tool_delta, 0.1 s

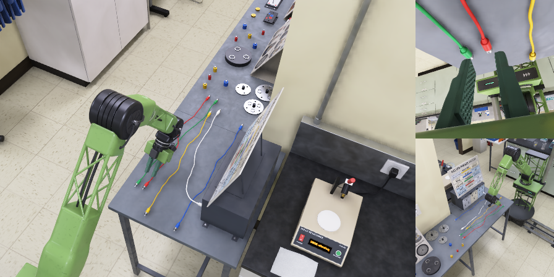R -168 1463 927, -34 79 -51, 83 -1 -56, 25. Base. Camera 1509, 4 79 61, 100 -5 0

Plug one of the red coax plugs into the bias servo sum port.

R499500504 B500500500
